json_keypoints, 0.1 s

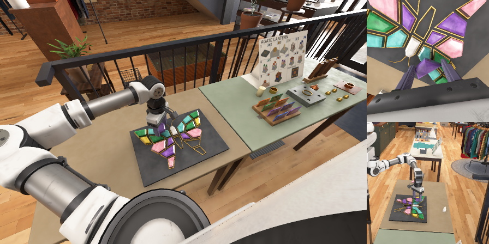R 644 -94 66, -1 0 -100, -72 69 0, 65. Base. Camera 241 -31 574, 59 -26 -76, -40 -92 0
{"arm": {"points": [644.5, -94.2, 185.9, 674.6, -123.8, 65.8, 613.0, -65.2, 66.0]}, "base": [0.0, 0.0, 0.000]}

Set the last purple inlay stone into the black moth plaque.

{"arm": {"points": [615.6, -123.3, 186.9, 630.3, -156.5, 66.8, 599.4, -90.1, 67.0]}, "base": [0.0, 0.2, 0.000]}
